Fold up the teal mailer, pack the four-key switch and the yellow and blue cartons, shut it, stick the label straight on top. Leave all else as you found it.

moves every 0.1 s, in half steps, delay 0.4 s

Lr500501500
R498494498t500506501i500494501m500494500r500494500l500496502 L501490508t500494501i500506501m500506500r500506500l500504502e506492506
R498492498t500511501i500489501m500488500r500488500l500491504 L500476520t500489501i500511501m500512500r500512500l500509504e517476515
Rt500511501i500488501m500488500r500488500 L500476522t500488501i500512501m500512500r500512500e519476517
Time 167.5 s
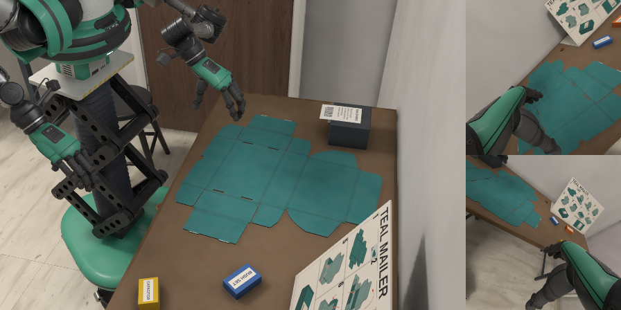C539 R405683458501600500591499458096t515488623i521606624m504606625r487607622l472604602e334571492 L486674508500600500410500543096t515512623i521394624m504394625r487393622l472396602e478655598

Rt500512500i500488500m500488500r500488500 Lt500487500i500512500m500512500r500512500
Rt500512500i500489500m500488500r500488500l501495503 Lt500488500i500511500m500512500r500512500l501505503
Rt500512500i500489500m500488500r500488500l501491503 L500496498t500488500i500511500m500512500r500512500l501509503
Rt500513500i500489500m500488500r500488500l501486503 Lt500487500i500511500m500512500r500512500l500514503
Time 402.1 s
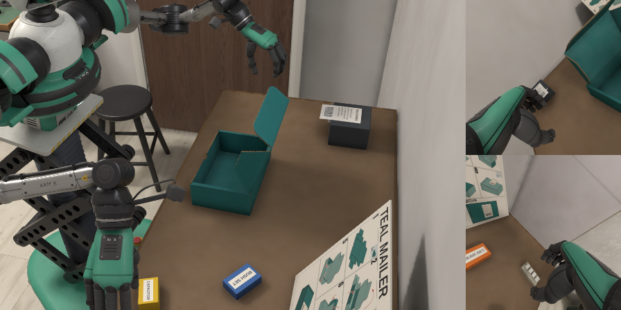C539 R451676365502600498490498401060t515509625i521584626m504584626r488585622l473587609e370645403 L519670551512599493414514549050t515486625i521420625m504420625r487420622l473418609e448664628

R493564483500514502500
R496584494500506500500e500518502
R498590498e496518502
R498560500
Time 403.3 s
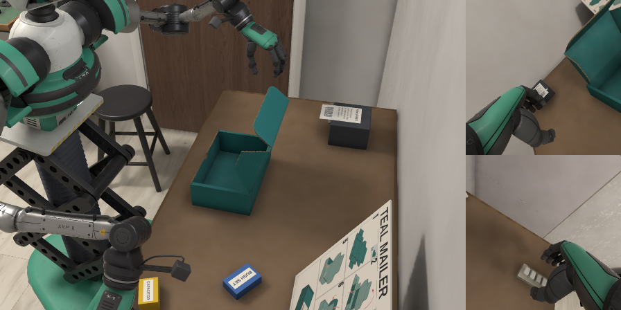C539 R448698356500600500461500408060t515509625i521584626m504584626r488585622l473587609e376651405 L519670551512599493414514549050t515486625i521420625m504420625r487420622l473418609e448664628

R500538498
R500536498
R500522498
hold
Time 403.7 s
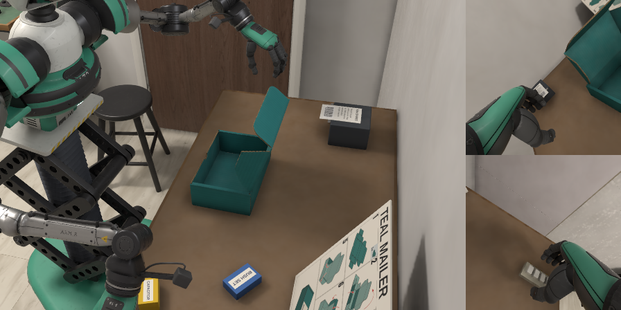C539 R448705356500600500461500408060t515509625i521584626m504584626r488585622l473587609e376653406 L519670551512599493414514549050t515486625i521420625m504420625r487420622l473418609e448664628

hold
Rt500503500i500498500m500497500r500497500l500498500
Rt500509500i500492500m500491500r500492500l500492500
Rt500512500i500488500m500488500r500488500l500489500
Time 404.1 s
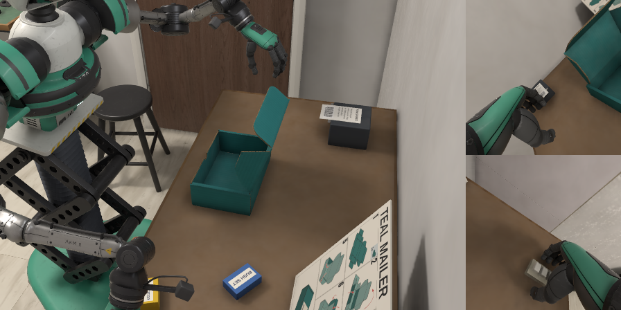C539 R448711355500600500461500408060t515509625i521584626m504584626r488585622l473587609e377655406 L519670551512599493414514549050t515486625i521420625m504420625r487420622l473418609e448664628

Rt500511500i500488500m500487500r500488500l500490500
Rt500510500i500487500m500488500r500488500l500490500
Rt500509500i500494500m500494500r500495500l500491500
Rt500500499i500499499m500499499r500494500l500496500
Rt500507498i500497499m501499499r500495500l500495500
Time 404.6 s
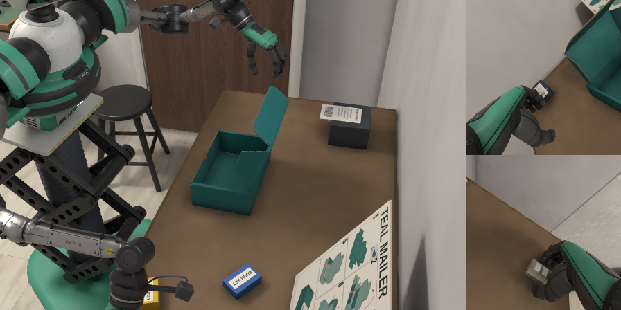C539 R448711355500600500461500408041t515519625i521575626m504574626r488575622l473577610e377655406 L519670551512599493414514549050t515486625i521420625m504420625r487420622l473418609e448664628

Rt501513496i500493498m501496498r500498499
Rt501518495i500491498m500495498r500497499
hold
Rt500517496i500490498m500494499r500498499l500498500
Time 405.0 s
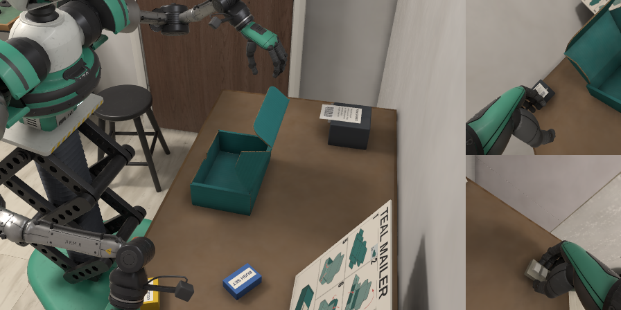C539 R448711355500600500461500408032t515522625i521569625m504568626r488567622l473568610e377655406 L519670551512599493414514549050t515486625i521420625m504420625r487420622l473418609e448664628

Rr500498499
hold
Rm500495498
R500494500
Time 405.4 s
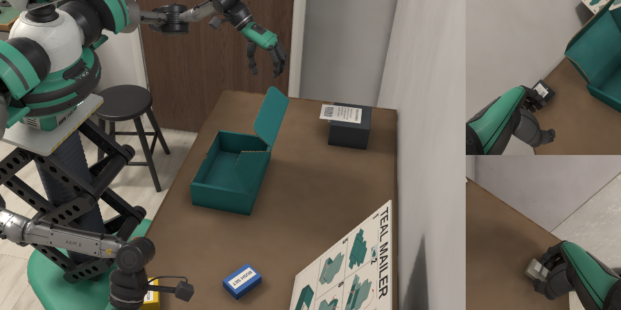C539 R448711355500600500461500408029t516524624i521568625m504568625r487566622l473565610e377655406 L519670551512599493414514549050t515486625i521420625m504420625r487420622l473418609e448664628

R500470500
R500442500
R500424500
R500414502
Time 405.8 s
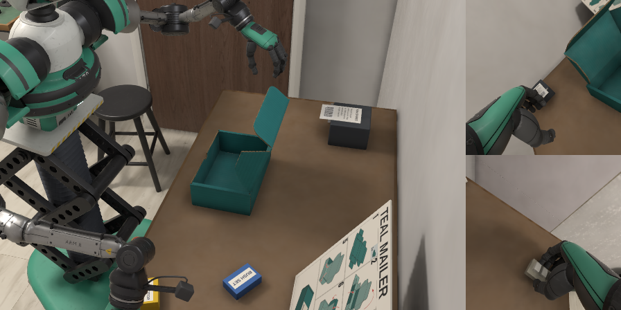C539 R448710355500600500461500408029t516523624i521568626m504567625r487566621l473563610e377655406 L519670551512599493414514549050t515486625i521420625m504420625r487420622l473418609e448664628

R502410506500498500500e498472494
R503412516500494500500e497468492
R509436543500484500500
R518464571500472500500
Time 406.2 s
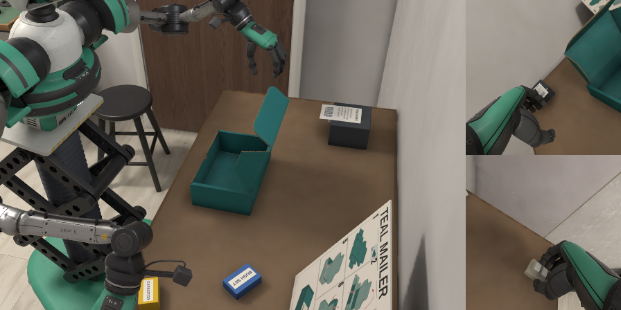C539 R448696356500600500461500408029t516523624i521568626m504567625r487566621l473563610e376651405 L519670551512599493414514549050t515486625i521420625m504420625r487420622l473418609e448664628

R521484591502466502500t499517496
R522494599502462502500
R522498603502460500500
R524498602502460500500
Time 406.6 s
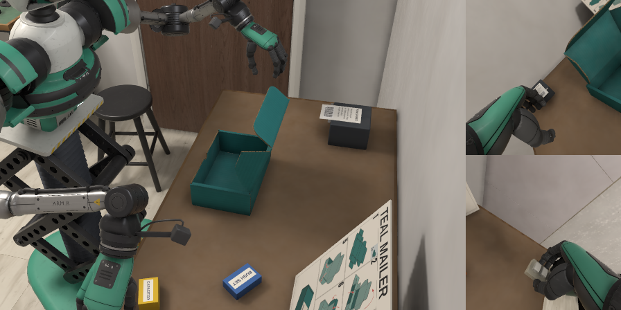C539 R450682364500600499472499404029t516523624i521568626m504567625r487566621l473563610e374646404 L519670551512599493414514549050t515486625i521420625m504420625r487420622l473418609e448664628

R524498602502462500500
R524498604502462500500
R524496604502460500500e512500501
R524496602502460500500
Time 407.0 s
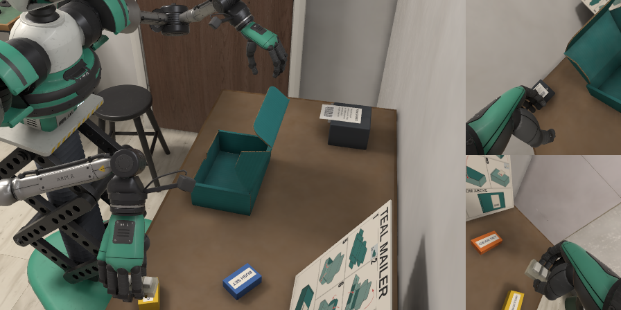C539 R455681386500600499501499400029t515523624i521568626m504567625r487567621l473563610e371647403 L519670551512599493414514549050t515486625i521420625m504420625r487420622l473418609e448664628

R524496600502460500500
R524496600502460500500
R522496601502462500500
R522496603500462500500
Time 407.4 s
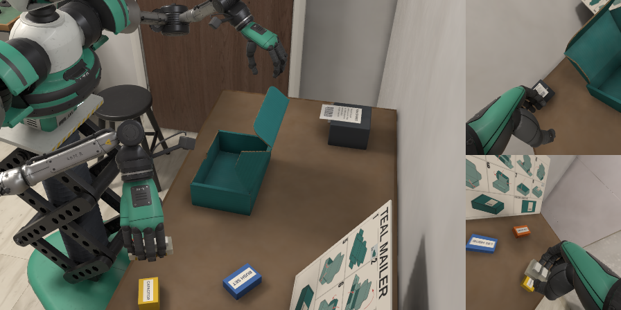C539 R460680408500600499529499404029t515523624i521568626m504567625r487567622l473563610e373647404 L519670551512599493414514549050t515486625i521420625m504420625r487420622l473418609e448664628

R524496602500460500500e543508513
R524496602502460500500e545506515
R522496601502462500500e550508520
R522496601502462500500e552510524
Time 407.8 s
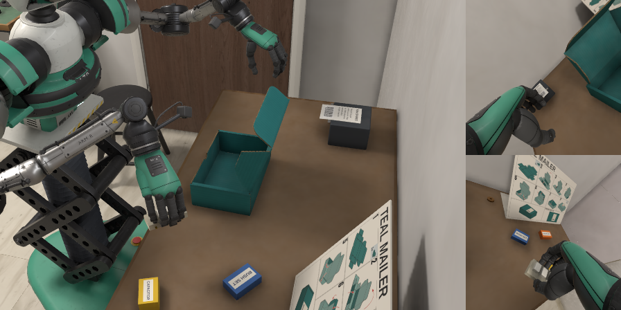C539 R465680430500600499556499417029t515523624i521568626m504567625r487567622l473563610e381651406 L519670551512599493414514549050t515486625i521420625m504420625r487420622l473418609e448664628

R522494603500460500500e554508526
R522496603500460500500e556508530
R524496600502462500500e555508532
R526498598502462500500e553506536
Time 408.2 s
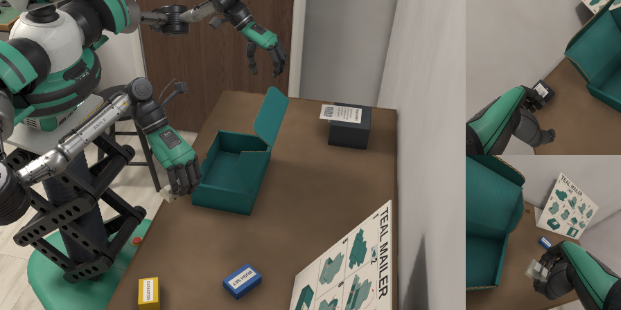C539 R470679452500600500577500436029t515523624i521568626m504567625r487567622l473563610e392652410 L519670551512599493414514549050t515486625i521420625m504420625r487420622l473418609e448664628

R532504582500468500500e547506535
R546512557500474500500e541506533
R568528521502486500500e530508526
R582536492
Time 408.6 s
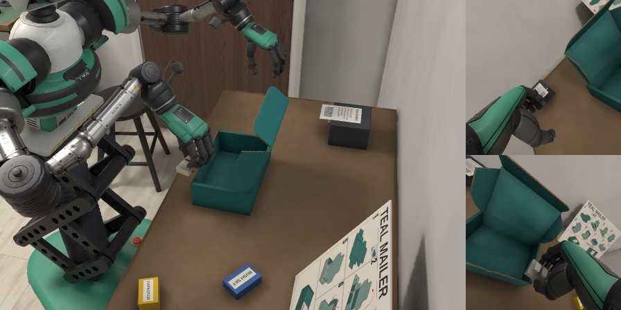C539 R476679473500600500592500461029t515523624i521568626m504567625r487567622l473563610e404654417 L519670551512599493414514549050t515486625i521420625m504420625r487420622l473418609e448664628

R555526484
R519510490500500498500
hold
hold
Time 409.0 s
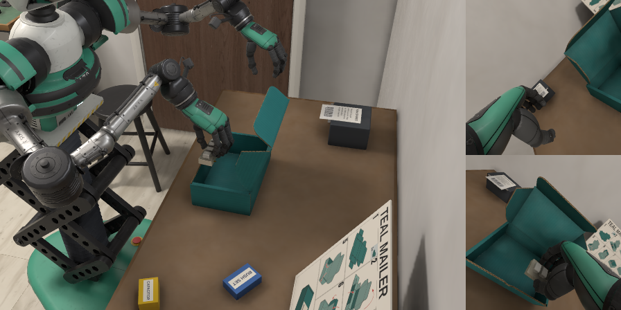C539 R489684480499600500596501473029t515523624i521568626m504567625r487567622l473563610e411655423 L519670551512599493414514549050t515486625i521420625m504420625r487420622l473418609e448664628

hold
hold
hold
R500498498
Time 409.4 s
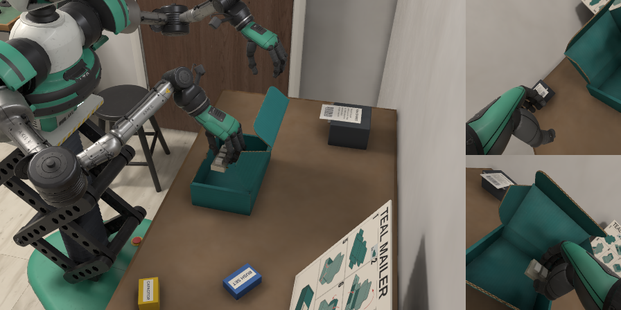C539 R491685479500600500596500473029t515523624i521568626m504567625r487567622l473563610e412656424 L519669551512599493414514549050t515486625i521420625m504420625r487420622l473418609e448664628

hold
hold
R500500500
hold
R502516500
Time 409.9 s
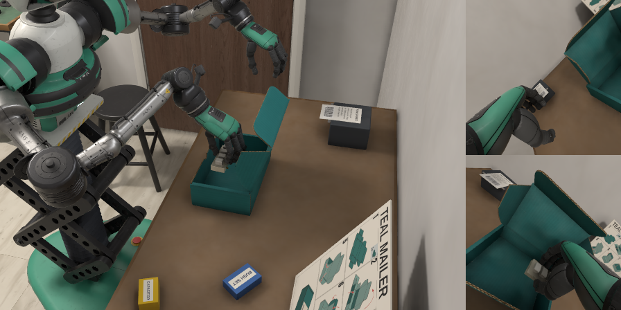C539 R492685478500600500596500473029t515523624i521568626m504567625r487567622l473563610e411656424 L519670551512599493414514549050t515486625i521420625m504420625r487420622l473418609e448664628

R504546500
R506570500
R506578502
R504572502
R502562500e492518503
R502548500
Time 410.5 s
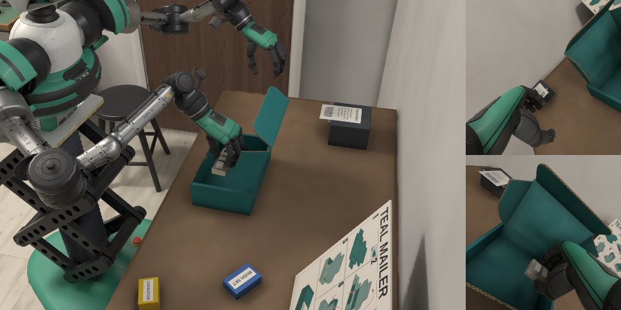C539 R492691478500600500596500473029t515523624i521568626m504567625r487567622l473563610e410659424 L519670551512599493414514549050t515486625i521420625m504420625r487420622l473418609e448664628

R502538500
R500524500
Rt499517496i499490497m501494498r501498500
hold
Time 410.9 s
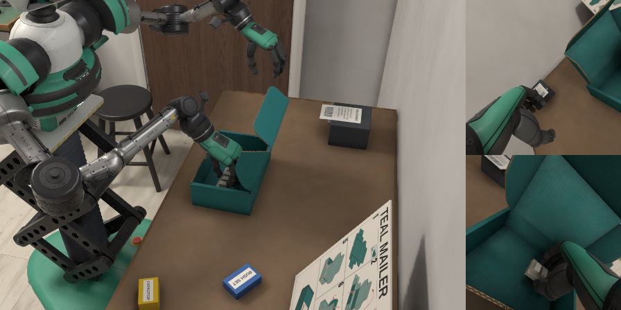C539 R494706478500600500596500473029t515523624i521568626m504567625r487567622l473563610e409664425 L519670551512599493414514549050t515486625i521420625m504420625r487420622l473418609e448664628

hold
Rt500509498i500495499m500497499r500499499
Rt501500500i501500500m499500500r499500500
Rt500499500i500501500m500501500r499501500l500501500
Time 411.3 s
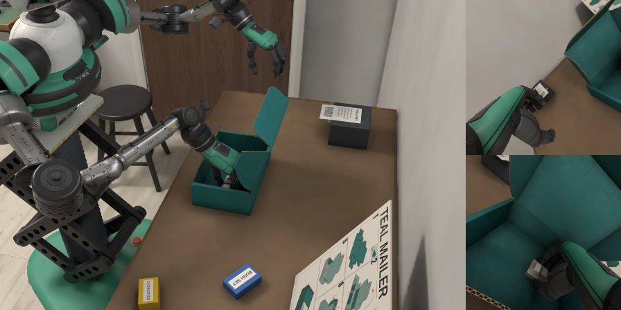C539 R494710478500600500596500473029t515523624i521567625m504567625r488567622l473563610e408665426 L519670551512599493414514549050t515486625i521420625m504420625r487420622l473418609e448664628

Rt500499500i500502500m500502500r500502500l500502500
Rt500499500i500503500m500503500r500503500l500503500
Rt500498500i500503500m500503500r500503500l500504500
Rt500496500i500506500m500506500r500507500l500509500
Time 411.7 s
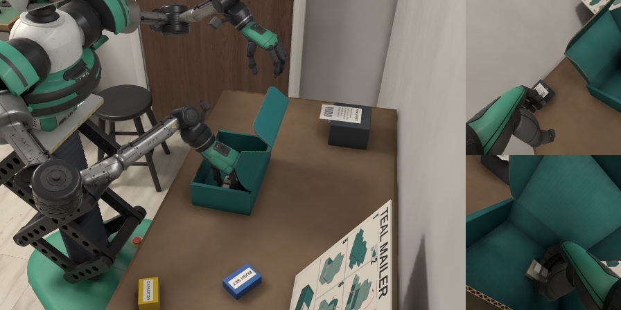C539 R494710478500600500596500473033t515521624i521569625m504568625r487568622l473564610e408665426 L519670551512599493414514549050t515486625i521420625m504420625r487420622l473418609e448664628

Rt500497500i500504500l500510500
Rt500499500m500503500l500509500
Rt500501500
hold
hold
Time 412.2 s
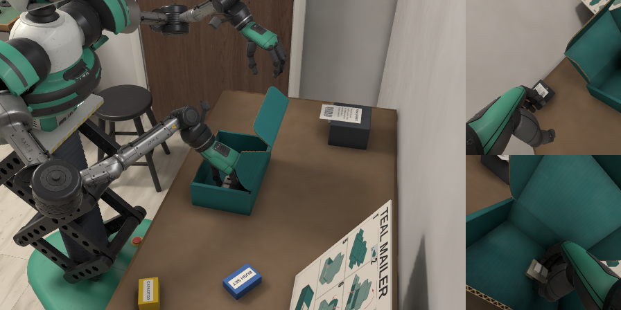C539 R494710478500600500596500473041t515518624i521574626m504574625r487574622l473573610e408665426 L519670551512599493414514549050t515486625i521420625m504420625r487420622l473418609e448664628

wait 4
R500486500
R500460500
R498434500
R498416502
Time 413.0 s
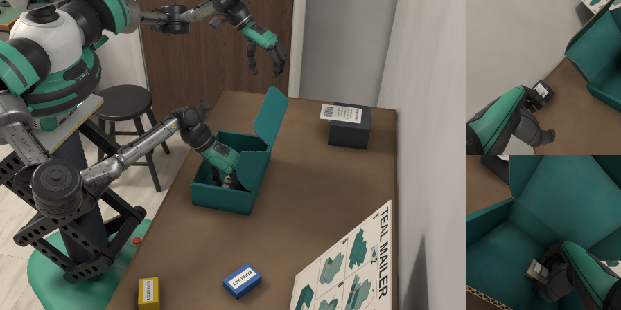C539 R494710478500600500596500473041t515519624i521575626m504575625r487576622l473578610e408665426 L519670551512599493414514549050t515486625i521420625m504420625r487420622l473418609e448664628

R488412503e510464493
R475414508e505462490
R455424512
R431438519
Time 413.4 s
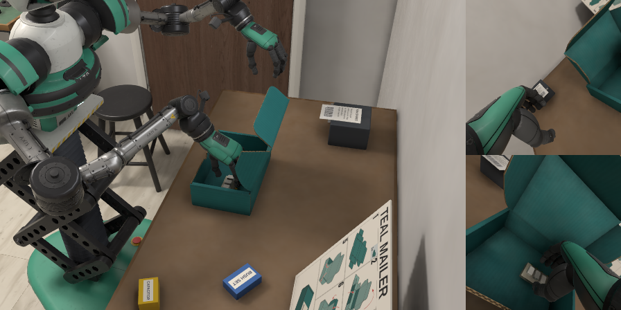C539 R493698478500600500596500473041t515519624i521575626m504575625r487576622l473578610e410661425 L519670551512599493414514549050t515486625i521420625m504420625r487420622l473418609e448664628

R437456517
R467480509
hold
hold
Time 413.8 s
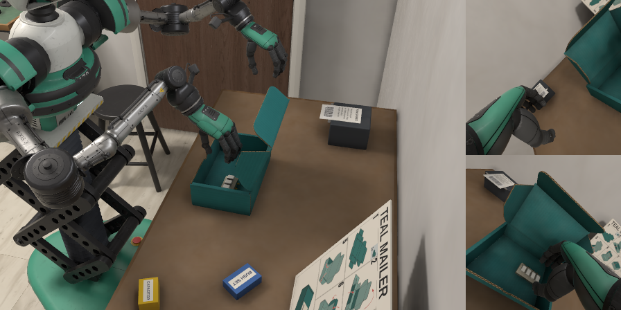C539 R484682481501600500596499473041t515519624i521575626m504575625r487576622l473578610e409655422 L519670551512599493414514549050t515486625i521420625m504420625r487420622l473418609e448664628

hold
R487494461500494500500t500495500i500505500m500505500r500505500l500505499
R474488420500486500500t500489500i500511500m500511500r500511500l500510500
R468488400502484500500t500487500i500513500m500513500r500512500l500510500
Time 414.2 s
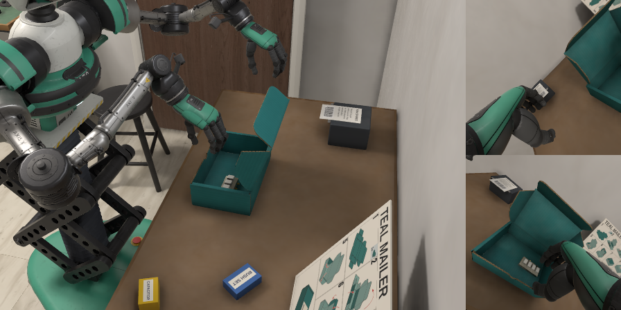C539 R480679482500600500596500473041t515519624i521575626m504575625r487576622l473578610e409655421 L519670551512599493414514549050t515486625i521420625m504420625r487420622l473418609e448664628

R468488400502484502500e405478445
R470490402500486502500r500504500l500503499e404474453
R471492404500486500500e403474463
R471496404500486500500e404474471
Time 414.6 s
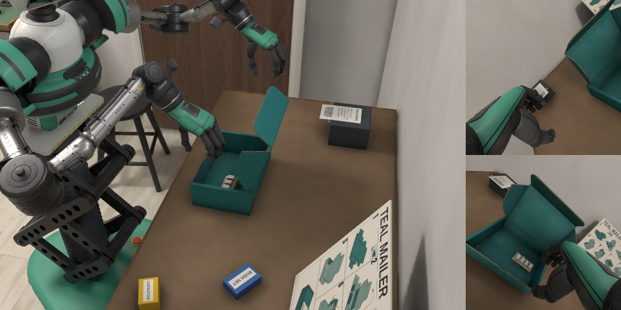C539 R476678469500600500598500480060t515510624i521584626m504584625r487585622l473588610e396653413 L519670551512599493414514549050t515486625i521420625m504420625r487420622l473418609e448664628

R468500402500488500500
R468502402502488500500
R469502404502488500500
R469504404500488502500
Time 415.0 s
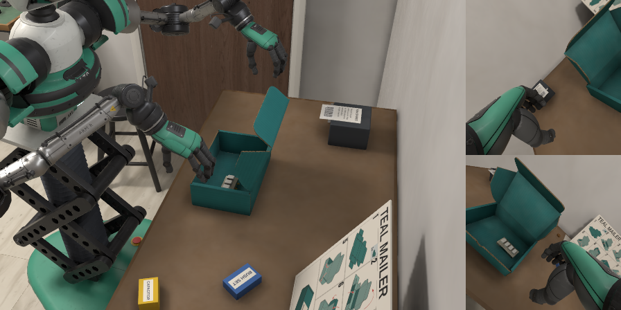C539 R469676448500600500600500491068t515505624i521588626m504588625r487589622l473589609e376648404 L519670551512599493414514549050t515486625i521420625m504420625r487420622l473418609e448664628

R469506404500488502500
R470506402500488500500
R470506402500488500500
R471510408500488500500
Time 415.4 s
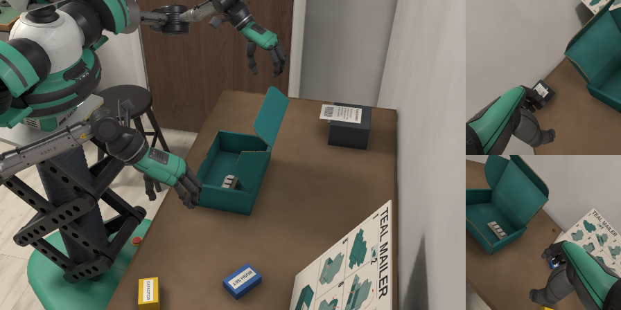C539 R462677427500600500600500501068t515505624i521588626m504588625r487589622l473589609e358642403 L519670551512599493414514549050t515486625i521420625m504420625r487420622l473418609e448664628

R472520418500490500500
R479542439500492500500
R487564463
R493584483
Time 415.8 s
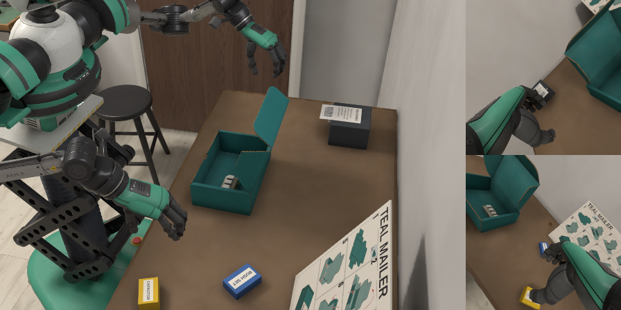C539 R456678407500600500600500510068t515505624i521588626m504588625r487589622l473589609e349637404 L519670551512599493414514549050t515486625i521420625m504420625r487420622l473418609e448664628

R496588494
R498558500
hold
R500500502
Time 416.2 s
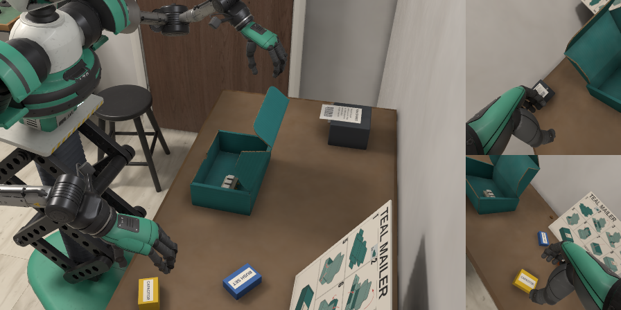C539 R453691397500600500599500513068t515505624i521588626m504588625r487589622l473589609e347637404 L519670551512599493414514549050t515486625i521420625m504420625r487420622l473418609e448664628

hold
hold
hold
R500516500500498500500
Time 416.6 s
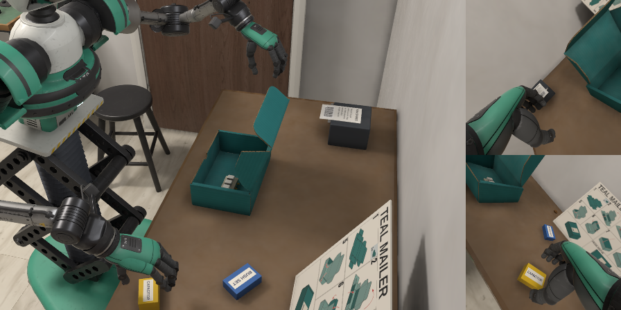C539 R453698397500600500599500513068t515505624i521588626m504588625r487589622l473589609e347638404 L519670551512599493414514549050t515486625i521420625m504420625r487420622l473418609e448664628

R498532500
R498540500
R498538498
R498538498
R496536498
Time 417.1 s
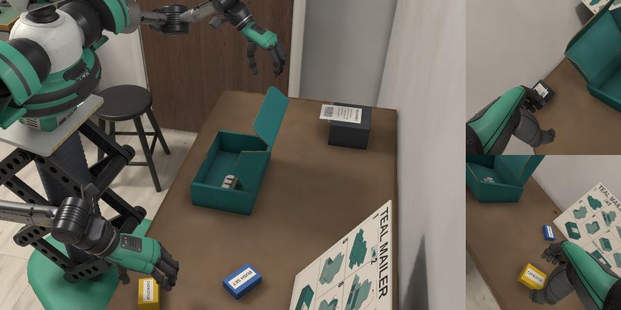C539 R453701397500600500599500514068t515505624i521588626m504588625r487589622l473589609e348639404 L519670551512599493414514549050t515486625i521420625m504420625r487420622l473418609e448664628

R498522500
hold
hold
Rt500504500i500498500m500497500r500498500l499499500
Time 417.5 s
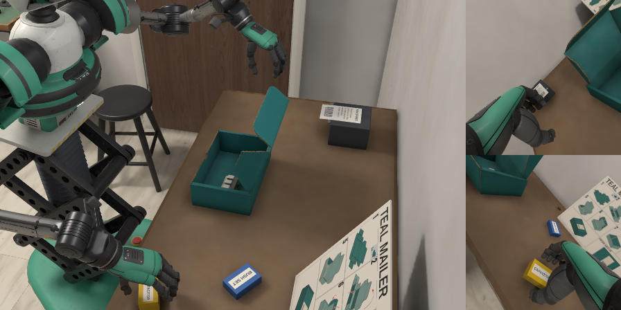C539 R453709397500600500599500514068t515505624i521588626m504588625r487589622l473589609e349641404 L519670551512599493414514549050t515486625i521420625m504420625r487420622l473418609e448664628

Rt500509500i500492500m500492500r500492500l499494500
Rt500513500i500489500m500488500r500488500l499491500
R500500500t500512500i500489500m500488500r500488500
Rt500510500i500488500m500488500r500488500l500492499
Rt500508500i500495500m500495500r500495500l500491500
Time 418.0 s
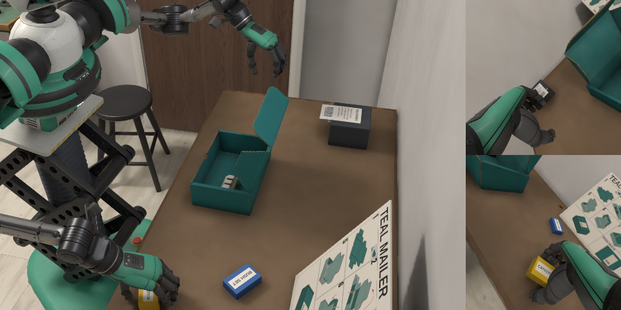C539 R452711397500600500599500514065t515507624i521587626m504587625r487588622l473587610e349641404 L519670551512599493414514549050t515486625i521420625m504420625r487420622l473418609e448664628

Rt500502500i500494500m500495500r500494500l500496500
Rt500502499i500498499m500499499r500495500l500494500
Rt500509498i500494499m500497499
Rt501517496i500493498m500497498r500498499
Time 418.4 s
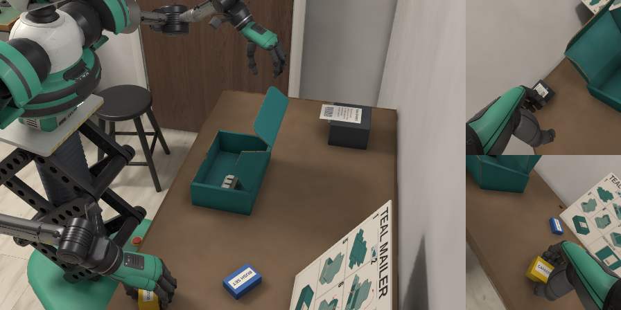C539 R453711397500600500599500514038t515520625i521573626m504573626r487573622l473576609e349641404 L519670551512599493414514549050t515486625i521420625m504420625r487420622l473418609e448664628

Rt501518496i500492498m500496499r500497499
Rt500518496i500491498m500495499l500498500
Rr501497499
hold
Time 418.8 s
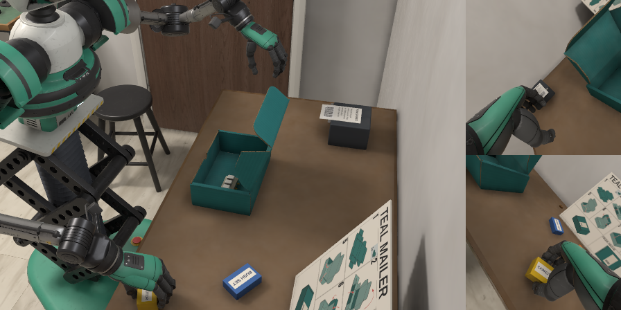C539 R453711397500600500599500514036t516520624i521571625m504571625r487570622l473569609e349641404 L519670551512599493414514549050t515486625i521420625m504420625r487420622l473418609e448664628

hold
Rr500498499
hold
R498498500
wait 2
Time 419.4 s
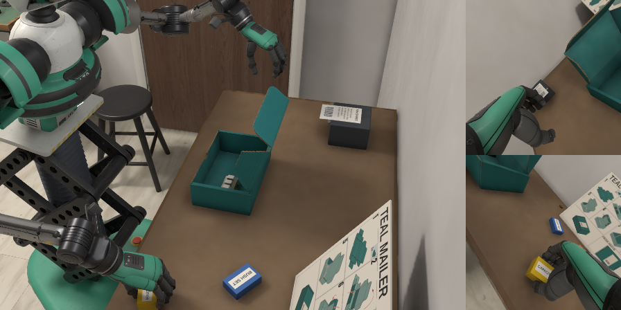C539 R453711397500600500599500514035t516521624i521571625m504571625r488570621l473567609e349641404 L519670551512599493414514549050t515486625i521420625m504420625r487420622l473418609e448664628

hold
R500470500
R500442500
R500424500
R500418502
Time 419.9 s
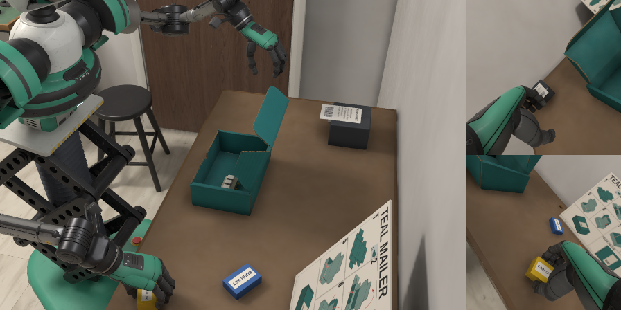C539 R452711397500600500599500514035t516521624i521571625m504571625r487570621l473567609e349641404 L519670551512599493414514549050t515486625i521420625m504420625r487420622l473418609e448664628

R502410506
R505412512
R513434541500504500500
R521460571500508500500
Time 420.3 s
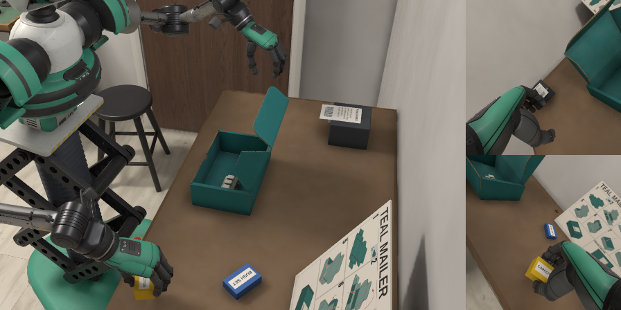C539 R452696397500600500599500514035t516521624i521571625m504571625r487570621l473567609e347638404 L519670551512599493414514549050t515486625i521420625m504420625r487420622l473418609e448664628

R527480592500510500500
R530490600500512500500
R532494604500512500500e548522494
R532494606500512500500e554522494
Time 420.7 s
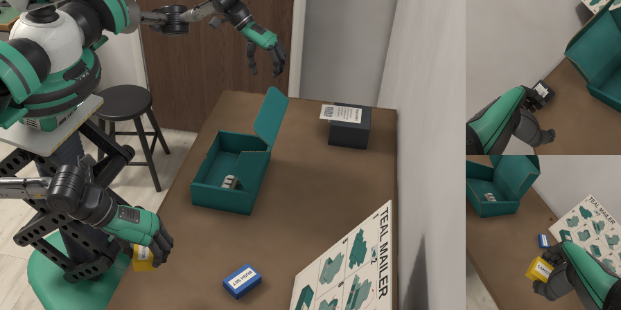C539 R455682406500600500599500511035t516521624i521571625m504571625r487570621l473567609e347637404 L519670551512599493414514549050t515486625i521420625m504420625r487420622l473418609e448664628

R530494606500510500500
R528496606500510500500
R530494606500512500500
R530496606500512500500
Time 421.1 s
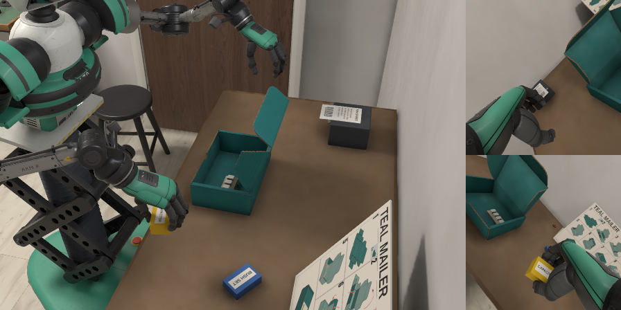C539 R461681427500600500600500502035t516521624i521571625m504571625r487570621l473567609e356641403 L519669551512599493414514549050t515486625i521420625m504420625r487420622l473418609e448664628

R530496606500512500500
R530494606500512500500
R530494606500510498500
R530496604500510498500e602514550
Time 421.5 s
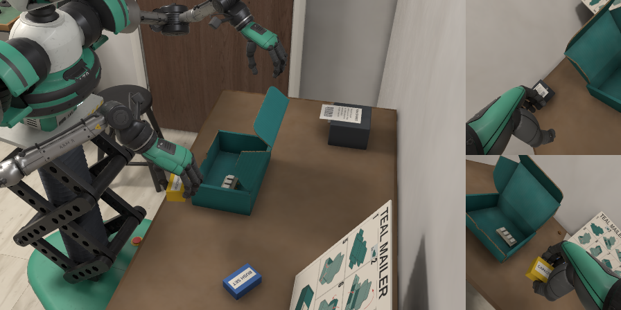C539 R468680450500600500600500494035t516521624i521571625m504571625r487570621l473567609e375649404 L519670551512599493414514549050t515486625i521420625m504420625r487420622l473418609e448664628

R528494604500512500500e603506560
R528494606500512500500e600504569
R528496606500510500500t499517496i499491498r500499500e592502577
R532496602498510498500e583498582
